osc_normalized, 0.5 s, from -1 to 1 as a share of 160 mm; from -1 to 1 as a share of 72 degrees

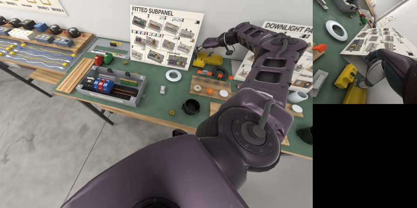R 465 -574 951, 26 -11 -96, 75 65 12, 59, tips 12 4 104, 20 75 105, 5 75 105, -8 34 55, -18 33 50. Base. Camera 107 -36 1379, 41 -23 -88, -50 -87 0

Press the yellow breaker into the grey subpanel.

[-0.004, -0.005, -0.059, 0.000, 0.000, 0.000, -0.47, 0.000, 0.000, 0.000, 0.000, 0.000, 0.000, 0.000, 0.000, 0.000, 0.000, 0.000, 0.000, 0.000, 0.000, 0.000, 0.000, 0.000, 0.000]
